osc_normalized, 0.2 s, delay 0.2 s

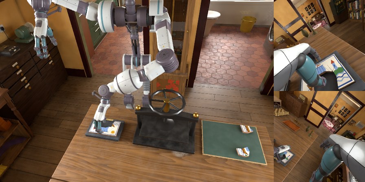R 561 -409 579, 0 0 -100, 100 0 0, 119, tips 21 -14 152, 30 130 154, 6 130 155. L 700 -156 63, 8 -2 -100, -99 10 -8, 71, tips 21 -13 153, 30 -104 155, 6 -104 154. Base. Camera 1468 242 1098, -73 -13 -67, -12 99 -6

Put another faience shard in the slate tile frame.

[0.000, 0.000, 0.000, 0.000, 0.000, 0.000, -1.00, 0.000, 0.000, 0.000, 0.000, 0.000, 0.000, 0.000, 0.000, 0.000, -0.266, 0.217, 0.084, 0.010, 0.005, 0.237, -0.39, 0.000, 0.000, 0.000, 0.000, 0.000, 0.000, 0.000, 0.000, 0.000, 0.000, 0.000, 0.000]
